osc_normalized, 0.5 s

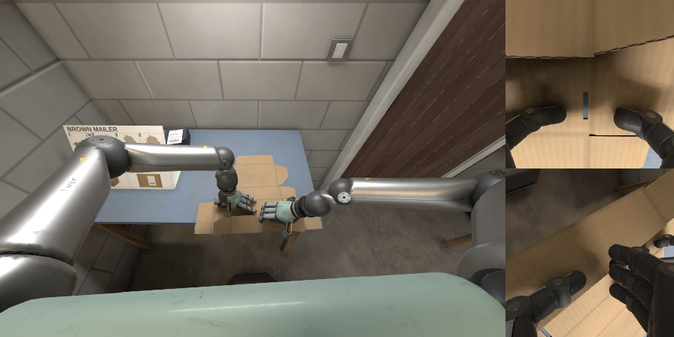R 380 -85 50, 16 56 -82, 23 78 58, 23, tips 0 -13 138, 23 28 147, 0 28 147, -23 28 147. L 461 71 3, 0 2 -100, 7 100 2, 43, tips 0 32 129, 23 -103 129, 0 -29 129, -23 -102 129. Base. Head -3 52. Camera 121 -6 708, 62 -3 -79, -5 -100 0

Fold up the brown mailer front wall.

[-0.110, 0.004, 0.186, 0.072, -0.020, -0.021, -0.06, 0.000, -0.103, -0.005, 0.000, 0.000, 0.000, 0.000, 0.000, 0.000, 0.000, 0.000, 0.000, 0.007, 0.006, -0.005, 0.000, 0.000, 0.000, -0.05, 0.000, 0.000, 0.000, 0.000, -0.014, -0.007, 0.000, -0.006, 0.000, 0.000, -0.001, 0.006, 0.000, 0.001, 0.001, 0.000, 0.000]
